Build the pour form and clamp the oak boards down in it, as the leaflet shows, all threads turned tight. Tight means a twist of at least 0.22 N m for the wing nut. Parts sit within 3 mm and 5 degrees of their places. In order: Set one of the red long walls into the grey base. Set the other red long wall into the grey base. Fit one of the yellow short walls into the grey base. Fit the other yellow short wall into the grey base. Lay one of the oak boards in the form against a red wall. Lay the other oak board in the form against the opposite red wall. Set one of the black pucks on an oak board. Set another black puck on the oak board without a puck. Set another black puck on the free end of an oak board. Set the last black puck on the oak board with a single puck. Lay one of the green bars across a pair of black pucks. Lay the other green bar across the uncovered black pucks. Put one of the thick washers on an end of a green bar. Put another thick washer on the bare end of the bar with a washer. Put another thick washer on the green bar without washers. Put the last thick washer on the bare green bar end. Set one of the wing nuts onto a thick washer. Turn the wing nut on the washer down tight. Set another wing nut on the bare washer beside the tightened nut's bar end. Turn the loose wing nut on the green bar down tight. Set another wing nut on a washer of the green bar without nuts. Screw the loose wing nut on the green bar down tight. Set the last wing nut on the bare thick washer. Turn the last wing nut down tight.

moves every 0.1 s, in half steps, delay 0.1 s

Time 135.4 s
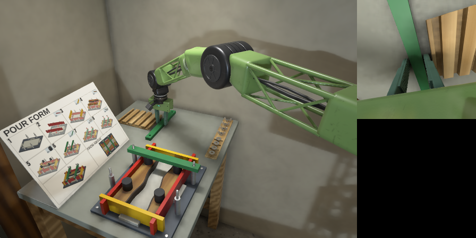C531 R478665510500600500409500540034e535556421

hold
hold
R500498500500500500466
hold
hold
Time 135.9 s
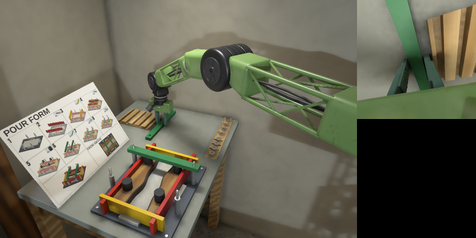C531 R478666511500600500409500540028e535557421

hold
hold
hold
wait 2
R500488500
R500476500
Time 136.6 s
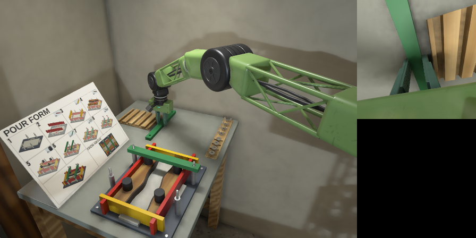C531 R478666510500600500409500540027e535556421

R500460500
R500454500
R500456500
R500468500
R500486500
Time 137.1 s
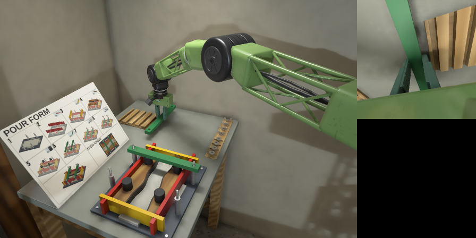C531 R478655510500600500409500540027e535547420

hold
hold
hold
B499499500
R500498500 B492496500
B478490500
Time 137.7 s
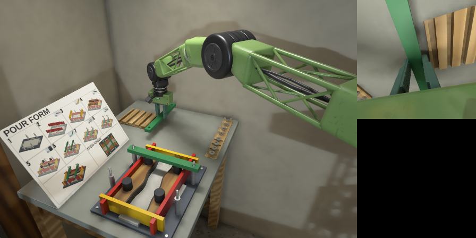C531 R478655510500600500409500540027e536547420

B464482500
B455477500
B452477500
B457479500
B468484500
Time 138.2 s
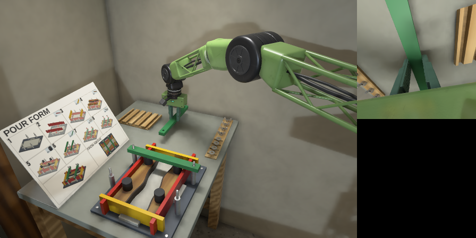C531 R499654501500600500409500540027e559547410

B483492500
hold
hold
hold
hold
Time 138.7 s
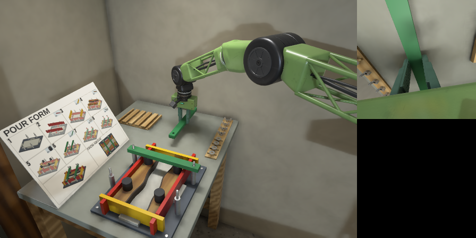C531 R505655498500600500409500540027e563547408

hold
hold
R500484498
R498466496500502500500
R494440483500508500500
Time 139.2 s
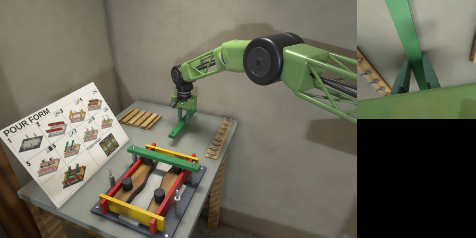C531 R505652498500600500409500541027e563543408

R488432464500514500500
R481434438500524500500
R475454415500534500500
R470474402498540500500
R467484398498540500500
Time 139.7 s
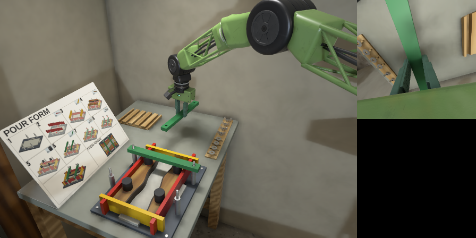C531 R501638483500600501419499559027e558517399

R467488398498540500500
R467488398498542500500
R469488400500542500500
R467490398500542500500
R467490398498542500500
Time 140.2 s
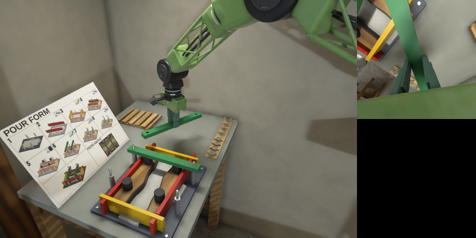C531 R492635456500600501447499585027e550499385

R467490398498540500500
R469490400498540500500
R469488398500542500500
R467488398500542500500
R467488398498540500500
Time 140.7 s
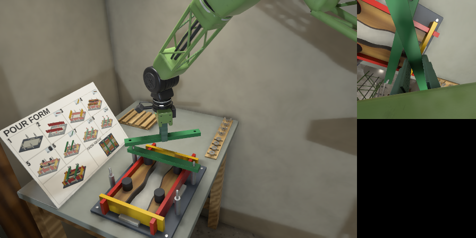C531 R483633429500600501484499599027e542487370

R469490398498540500500
R469490400498542500500
R467488398498542500500
R469492400500540500500
R470504408500538500500
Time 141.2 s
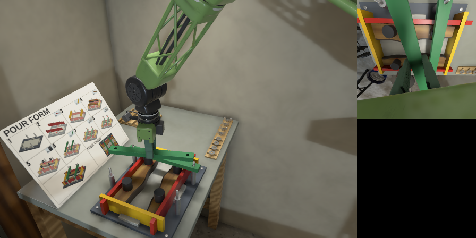C531 R475630402500600500522500598027e535479354

R474518423498532500500
R485530452498520500500
R494532479
R498520496500502500500
hold
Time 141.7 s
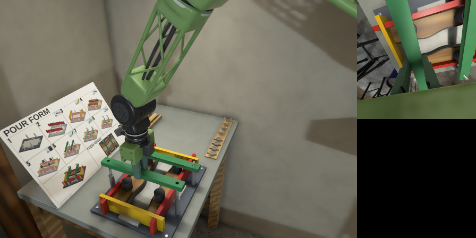C531 R470636388500600500540500591027e529481348

hold
hold
hold
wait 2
R500502500
R500504500
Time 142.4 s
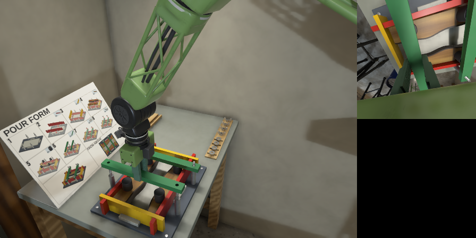C531 R470636388500600500540500591027e529481348

R500508500
R500510500
R500510500
R500510500
R500510500
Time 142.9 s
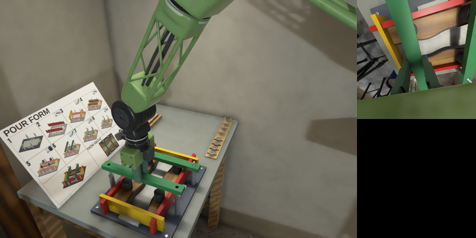C531 R470639388500600500540500592027e528483349

R500512500
R500510500
R500510500
R500510500
R500512500
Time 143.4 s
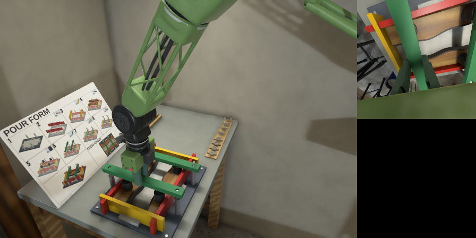C531 R470642388500600500540500592027e527485350

R500510500
R500510500
R500510500
R500512500
R500512500
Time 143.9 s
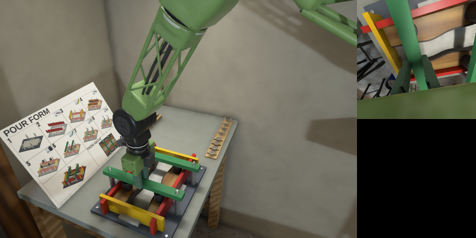C531 R470645388500600500540500592027e527488350

R500512500
R500508500
hold
hold
R500500500
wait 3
R500500500500500500510
R500500500500500500508
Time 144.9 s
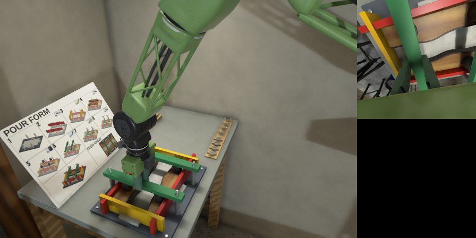C531 R470646388500600500540500592028e526489351

hold
hold
hold
hold
R500486500
R500468502
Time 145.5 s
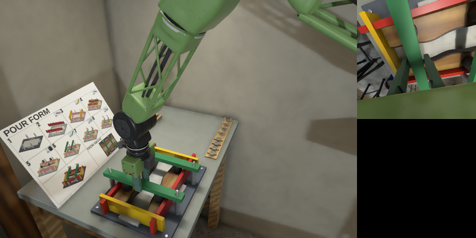C531 R470644388500600500540500592035e526488350

R507442507500494500500
R520426518500486500500
R542434541500470500500
R564460561500456500497
R575492572500448500500
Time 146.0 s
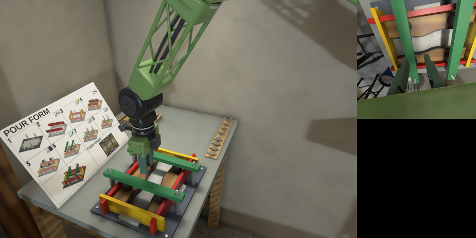C531 R478630396500600500521500598035e536476353

R578508575500446500500
R578514575500444500500
R580516577500444500500
R578516577500444500500
R578518577500444500500
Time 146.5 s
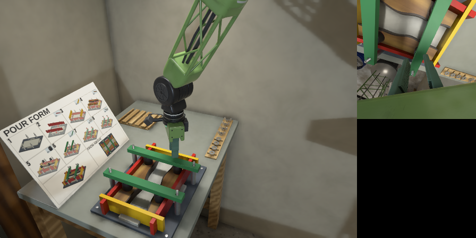C531 R499633416499600499470500595032e549477368

R578518577502444498500
R580516575502444498500
R578516575500444500500
R578518577500444500500
R576526575500444500500
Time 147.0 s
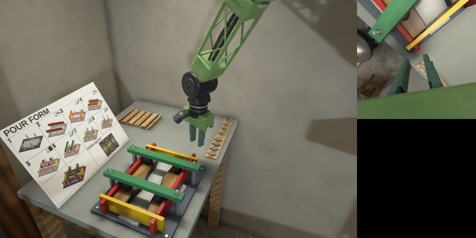C531 R522639439500600500423500564032e562481383

R571536568502448500500
R557558554502460500500
R538574536500472500500
R518566518500486500500
R507546507
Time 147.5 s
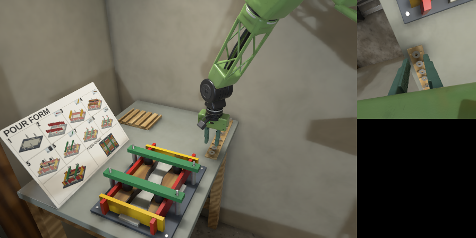C531 R533654449500600499409500541032e569493395

R502522500
hold
hold
hold
R500500502500498500500
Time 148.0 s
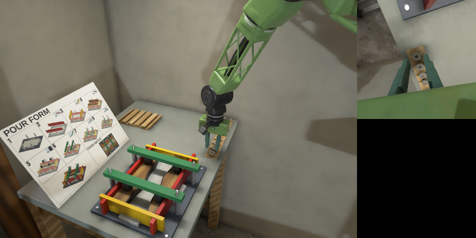C531 R533656449500600500409500541032e568495396

hold
R500500500
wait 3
R502510500500500500496
R502520502
R502526502
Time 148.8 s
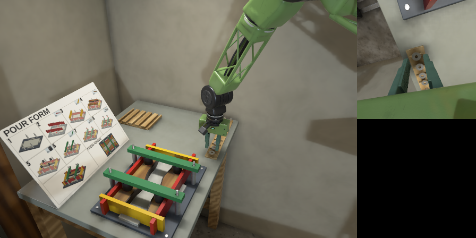C531 R534657449500600500409500541028e568497397

R502524500
R500522500
R500518500
R500512500
hold
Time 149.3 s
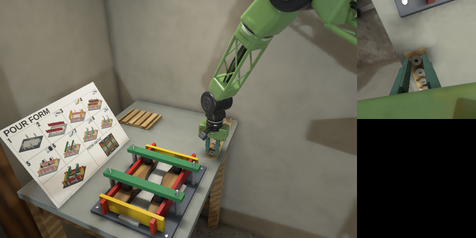C531 R534663449500600500409500541028e567501398

R500502500500500498472
hold
hold
hold
hold
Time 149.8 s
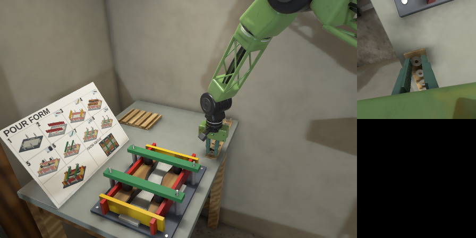C531 R534663449500600500409501541023e567501398

hold
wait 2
R500486500
R498468496
R490448481
R480438464
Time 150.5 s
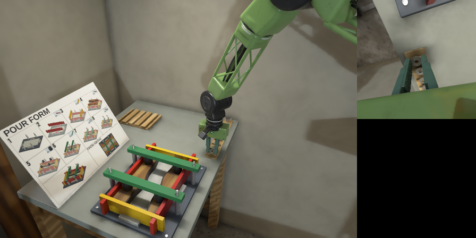C531 R534658449500600500409500541022e567496396

R468440442
R462446425
R457452417
R457454417
R456454419
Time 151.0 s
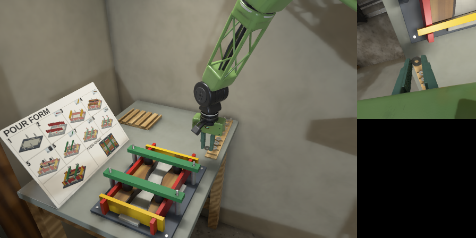C531 R523643429500600500409500541022e561480382

R457456417
R460458421
R463462432
R473470449
R482480466
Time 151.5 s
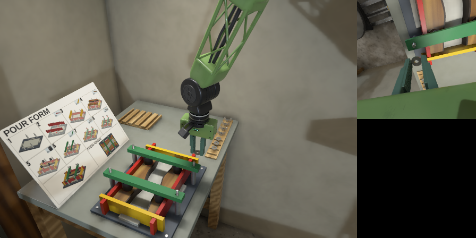C531 R513632410501600500409500541022e554469368

R492492483
hold
R500500500
hold
R500500500
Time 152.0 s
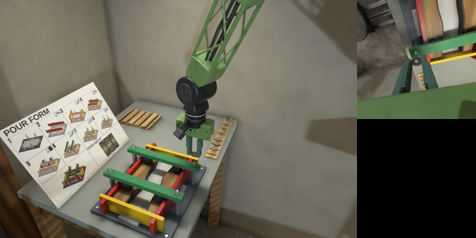C531 R512631408501600500409501541022e554468366

hold
hold
hold
R500512500
R500526500
R500536500
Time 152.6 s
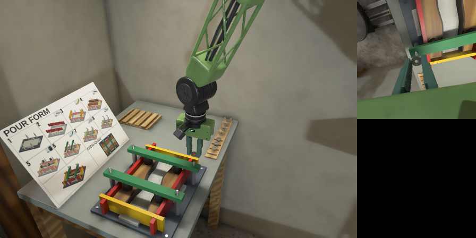C531 R512633408500600500409501541022e553470367

R500534500
R500526500
R500520500
hold
hold
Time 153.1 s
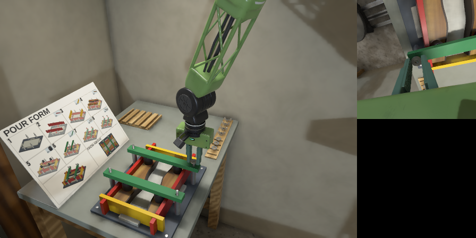C531 R512640408501600500409501541022e551475369

hold
R500506500
R500512500
R500514500
R500512500
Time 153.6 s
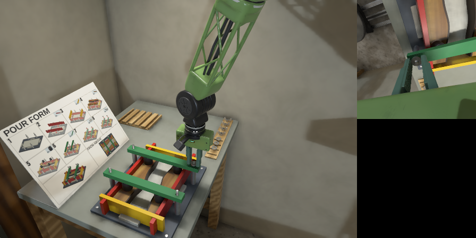C531 R512642408501600500409501541022e550476369

R500508500
hold
hold
R500500500500500500510
R500500500500500500505
hold
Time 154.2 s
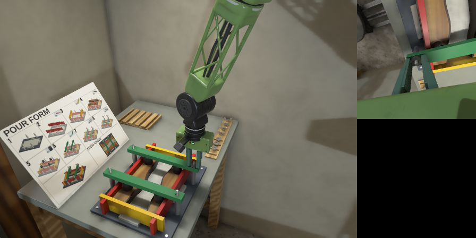C531 R512643408500600500409501541027e550477370

R500502500
hold
hold
R500486500
R500466500
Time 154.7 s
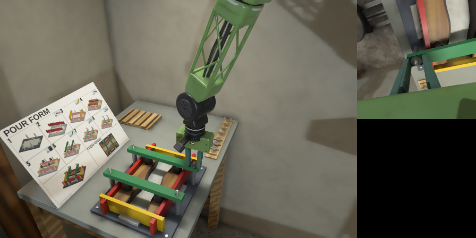C531 R512642408500600500409501541028e550476369

R503442506
R510428517
R523442547
R536468572500500500504
R543502589
